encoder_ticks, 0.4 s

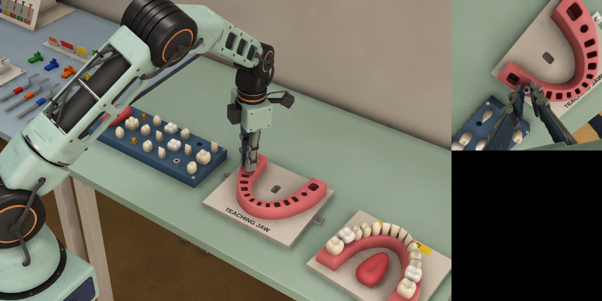R joints 23 49 21 84 -20 51 -144, 597 -89 68, 0 0 -100, -53 -85 0, 14. Torso joints 404. Base. Camera -326 -671 1002, 63 44 -64, 58 -81 1
2305,2604,2286,2999,1822,2633,414,14,404,0,0,2048

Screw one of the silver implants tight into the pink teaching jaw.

2219,2587,2152,2999,1952,2614,904,0,404,0,0,2048
